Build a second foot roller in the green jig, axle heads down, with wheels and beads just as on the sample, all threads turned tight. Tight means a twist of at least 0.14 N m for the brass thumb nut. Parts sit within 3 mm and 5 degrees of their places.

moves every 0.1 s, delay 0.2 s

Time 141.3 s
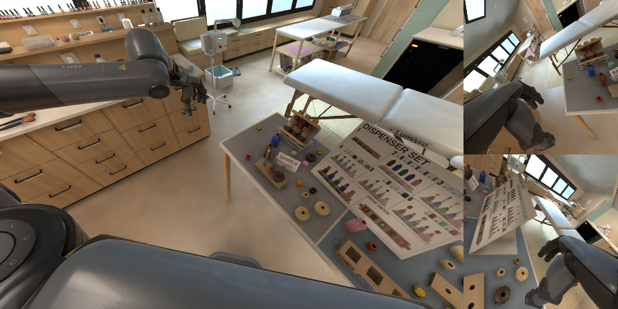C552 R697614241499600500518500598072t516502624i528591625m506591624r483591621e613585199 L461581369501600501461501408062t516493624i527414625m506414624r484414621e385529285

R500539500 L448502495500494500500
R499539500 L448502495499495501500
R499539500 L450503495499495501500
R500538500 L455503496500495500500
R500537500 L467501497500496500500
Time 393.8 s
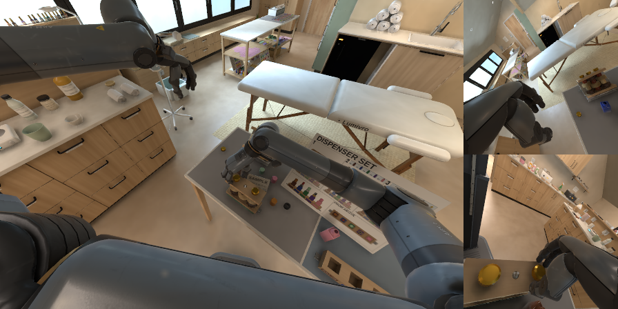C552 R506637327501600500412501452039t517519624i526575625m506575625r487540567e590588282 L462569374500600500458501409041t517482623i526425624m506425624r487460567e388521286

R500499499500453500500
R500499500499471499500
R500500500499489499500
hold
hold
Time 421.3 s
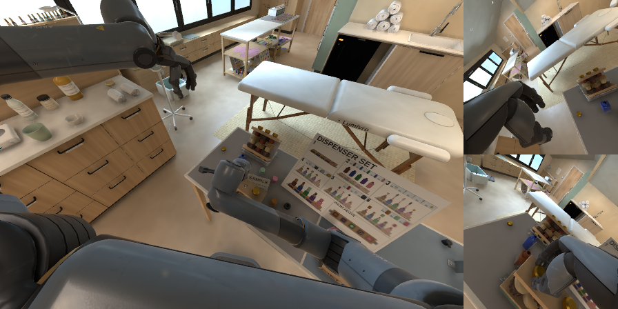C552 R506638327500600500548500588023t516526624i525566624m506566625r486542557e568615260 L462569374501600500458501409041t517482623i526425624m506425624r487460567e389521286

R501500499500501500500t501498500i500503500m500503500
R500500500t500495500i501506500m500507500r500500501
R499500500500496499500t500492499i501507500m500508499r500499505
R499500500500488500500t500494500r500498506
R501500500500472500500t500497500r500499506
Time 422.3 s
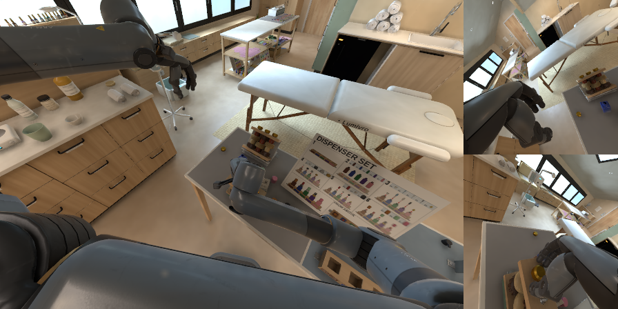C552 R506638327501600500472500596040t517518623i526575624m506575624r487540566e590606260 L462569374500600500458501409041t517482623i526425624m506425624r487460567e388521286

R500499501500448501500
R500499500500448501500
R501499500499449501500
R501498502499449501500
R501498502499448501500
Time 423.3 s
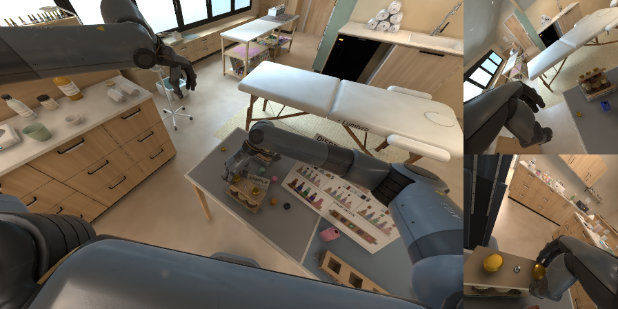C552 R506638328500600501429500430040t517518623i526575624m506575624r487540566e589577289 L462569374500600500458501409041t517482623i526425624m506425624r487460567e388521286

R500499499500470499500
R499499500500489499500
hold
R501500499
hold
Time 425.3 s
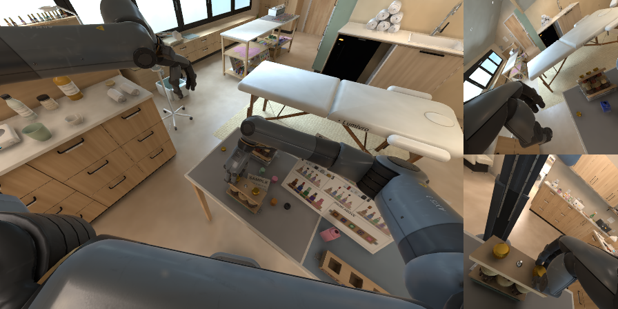C552 R506638327501600500412501453021t517529623i525566624m506567624r487541561e591577288 L462569374500600500458501409041t517482623i526425624m506425624r487460567e388521286

R500500500501552500500
R499500500501551501500r500501498
R498500500501550501500
R499500499501550501500e500536469
R499500500501551501500r500501499
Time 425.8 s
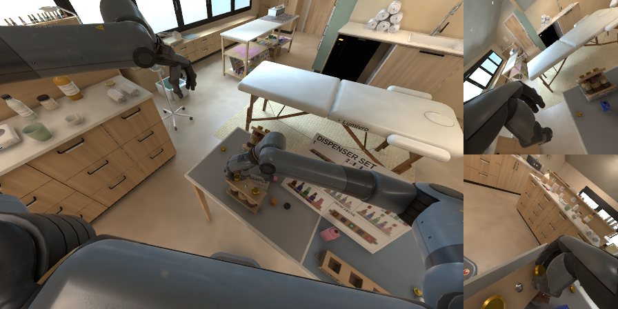C552 R506638327501600499407501537020t516529623i525566624m506567624r487541558e604583273 L462569374501600500458501409041t517482623i526425624m506425624r487460567e388521286

R499500500501552500500
R499500501501553499500
R499500501501553499500
R499500501501552499500e454530497
R500500501501553499500
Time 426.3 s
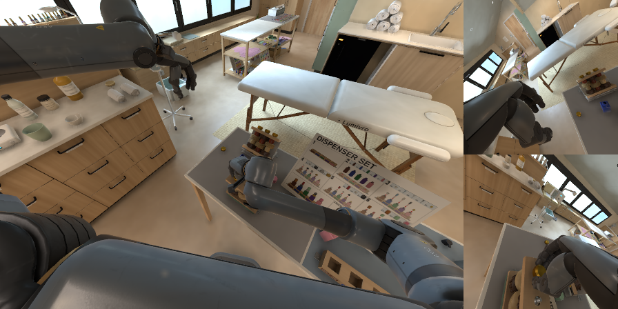C552 R506638327500600499479501598020t516529623i525566624m506567624r486542557e590605262 L462569374500600500458501409041t517482623i526425624m506425624r487460567e388521286

R500499500501551499500t502508498m500494498
R500499500500533499500t501503500i500499500m500498500
R500499500500514499500t500499500i500501500m500501500e485502503
hold
R501500500500501499500t500499500i500502500m500502500
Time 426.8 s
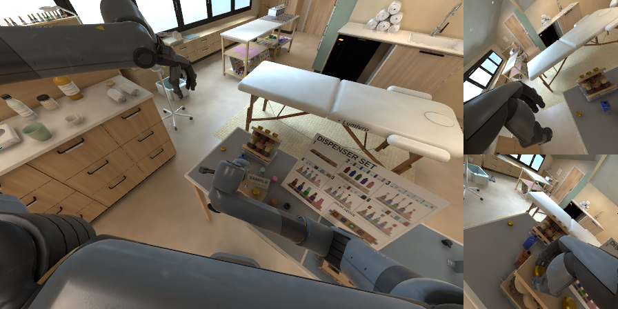C552 R506638327500600500548500588023t516527623i525566624m506568625r486542557e570614262 L462569374501600500458501409041t517482623i526425624m506425624r487460567e389521286

R501500499500501499500t500498500i500503500m500503500
Rt500494500i501506500m500505500r500500501
R500500500500497500500t500491500i501507500m500505500r500499505
R500500500500490500500t500492500i500505500m500504500
R500500500500474500500t500496500r500499505
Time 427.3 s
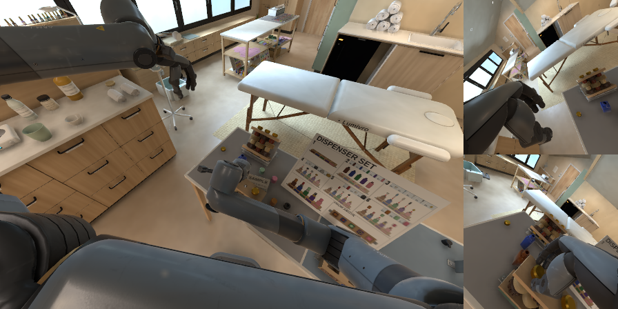C552 R506638327501600500547500588034t516522623i526572624m506573625r487542558e570614262 L462569374500600500458501409041t517482623i526425624m506425624r487460567e389521286

R501501499500457500500t500499500r500499505e546484500
R501500499500449501500r500499505
R501499499499448501500
R501499499500448501500e543465506
R500499500500448501500
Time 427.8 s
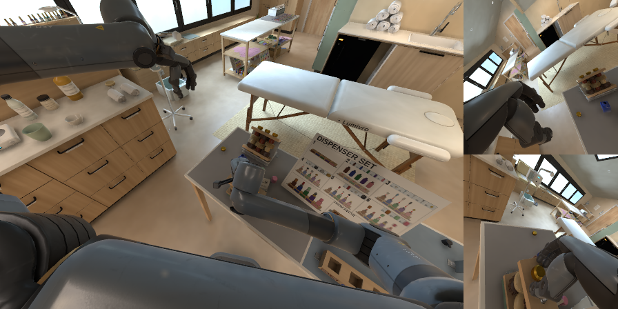C552 R506638327501600499473501596040t516518623i526575624m506575625r487540566e591604262 L462569374500600500458501409041t517482623i526425624m506425624r487460567e388521286

R500499500500448501500
R501499500499448501500
R501499501499450501500
R501499502499451501500e495466531
R501499501499450500500
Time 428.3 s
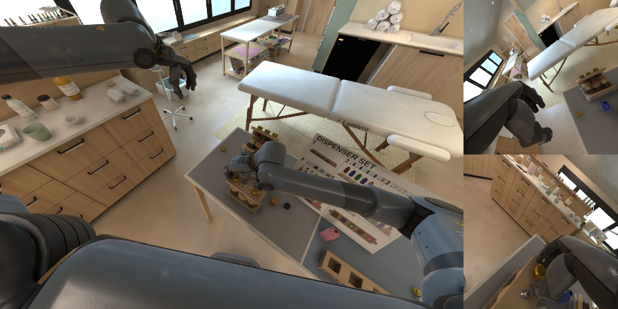C552 R506638327501600500405501532040t516518623i526575624m506575625r487540566e604581274 L462569374500600500458501409041t517482623i526425624m506425624r487460567e388521286

R499498500499448501500
R499498500499448501500
R499498500499448500500
R499499500499447500500
R499499500499449500500
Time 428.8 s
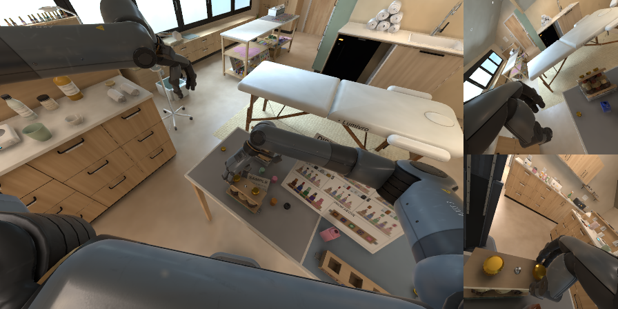C552 R506638327500600501427501432040t516518623i526575624m506575625r487540566e590575289 L462569374500600500458501409041t517482623i526425624m506425624r487460567e388521286

R500499500500466499500
R500499499500486499500
hold
hold
hold
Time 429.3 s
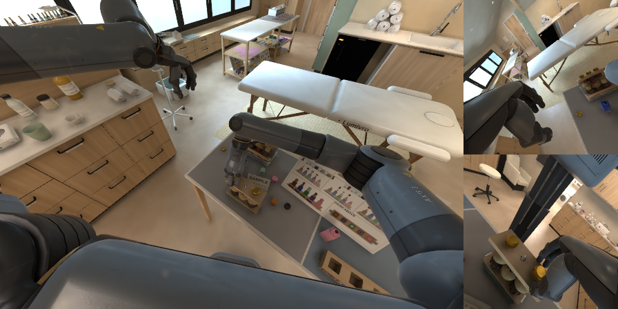C552 R506638327500600500459500409040t516518623i526575624m506575625r487540566e578573296 L462569374500600500458501409041t517482623i526425624m506425624r487460567e388521286

hold
hold
hold
hold
hold
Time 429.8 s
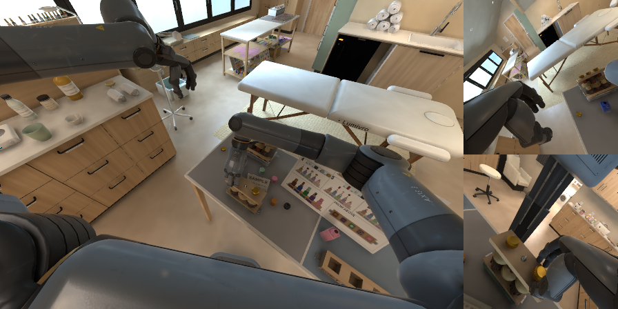C552 R506638327500600500459500409040t516518623i526575624m506575625r487540566e578573296 L462569374501600500458501409041t517482623i526425624m506425624r487460567e389521286

hold
R499500500t500502500m500498500
R499500500500501500500t500507500i499494500m500493500
R499500500500502500500t500512500i499489500m500488500
R500500500t500511500m500488500
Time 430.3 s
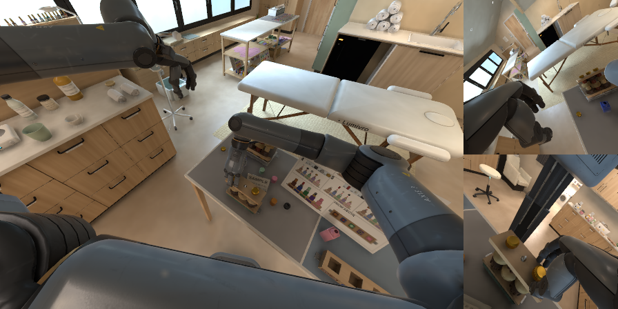C552 R506638327500600500458500409033t516522623i526572624m506571625r487540566e578573296 L462569374500600500458501409041t517482623i526425624m506425624r487460567e388521286

R501500500500501500500t500509500m500495500
R501500500500502500500t501500500i500501500m500499499
R500500500t501505498i500499499m500497498r500500499
R500500500500505500500t502509497i500496499m500494497r500500497
R500500500500523500500t501512496i500494498m500493497e519501492
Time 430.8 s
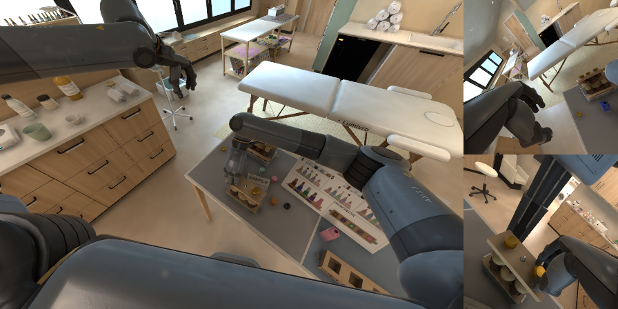C552 R506638327500600500456500410023t516526624i525567624m506566625r487540566e579574296 L462569374500600500458501409041t517482623i526425624m506425624r487460567e388521286

R500500499500542500500t501511497i500495499r500500497
R501500499500550501500t501511497i500494499m500492498r500500497
R501500499500552501500
R500500499500552500500r500500497e536500474
R499500500501550500500
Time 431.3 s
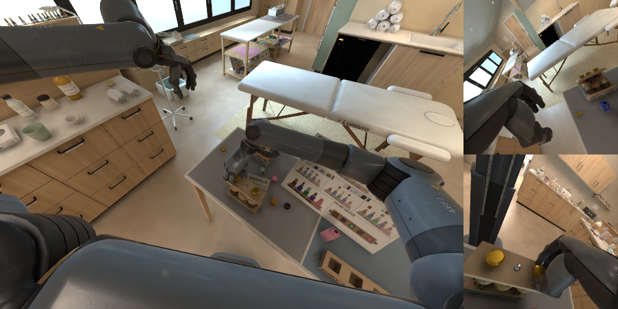C552 R506638328501600500408501462021t516528623i525565624m506565625r487540562e594576286 L462569374500600500458501409041t517482623i526425624m506425624r487460567e388521286

R499500500501548501500t502512497r500500497
R499500499500548501500
R499500499500549501500e503536470
R499500499501550501500t501512497i500496499r500501499
R499500499502552500500
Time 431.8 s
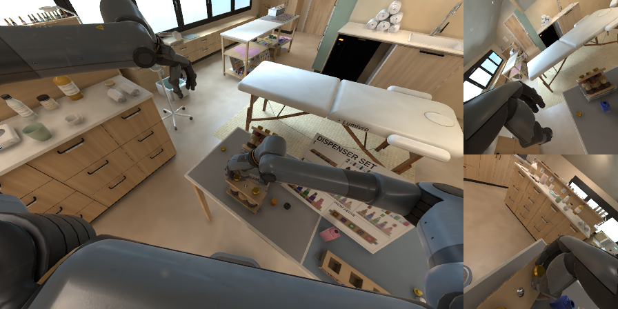C552 R506638327500600499419501559021t517527623i525565624m506564625r487540558e604584272 L462569374500600500458501409041t517482623i526425624m506425624r487460567e388521286

R499500500501553499500
R499500501501553499500r500501499
R499500502501553499500e456532498
R500500501501553500500
R500500500501552499500t502511498m500494498r500501499
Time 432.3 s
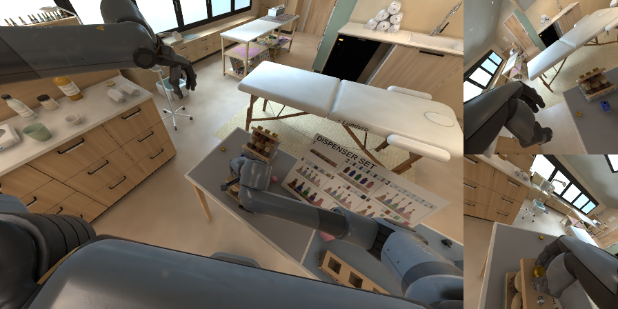C552 R506638328500600499506501600021t516527623i525565624m506565625r487542557e588606264 L462569374500600500458501409041t517482623i526425624m506425624r487460567e388521286

R500499500500537499500t501505499i500498499m500497499r500501500
R499499500500516499500t500499500i500501500m500501500r500500501
R500500500500505499500r500499501
Rt500499500i500502500m500502500
R501500500500501500500t500498500i500503500m500502500
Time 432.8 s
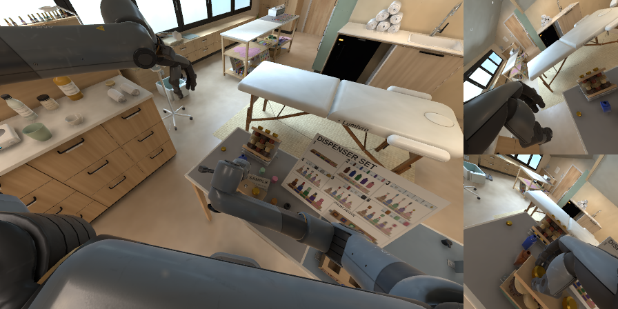C552 R506638327500600500548500588024t516525623i525566624m506566625r487542557e571613264 L462569374501600500458501409041t517482623i526425624m506425624r487460567e389521286

Rt500496500i500504500m500504500e501498503
R500500500500498499500t501492500i501508500m500509499r500499504
R500500499500492499500t501492500r500499505
R500500499500477500500t501497500r500499505
R501500500500460501500m500501500r500499505
